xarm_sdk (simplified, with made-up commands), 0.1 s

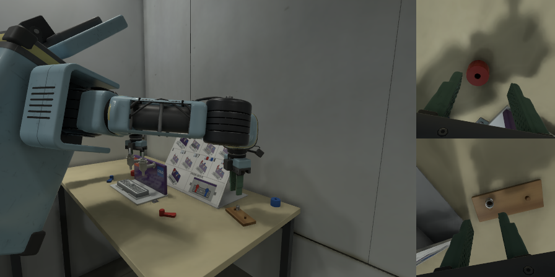R 436 -528 85, 0 0 -100, -72 -70 0, 34. L 643 83 72, 0 0 -100, 0 -100 0, 60. Base. Camera -307 -712 376, 92 36 -14, 37 -93 1
right.set_servo_cartesian([436.1, -527.7, 84.9, -179.9, 0.1, -45.9])
right.set_gripper_position(263)
left.set_servo_cartesian([643.2, 82.7, 72.0, -179.9, 0.2, -0.2])
left.set_gripper_position(467)
base.move(0.0, 0.0, 0.0)

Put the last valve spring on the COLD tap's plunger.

right.set_servo_cartesian([438.0, -528.8, 76.1, -179.8, -0.2, -45.9])
left.set_servo_cartesian([643.1, 82.7, 72.1, -179.9, 0.2, -0.2])
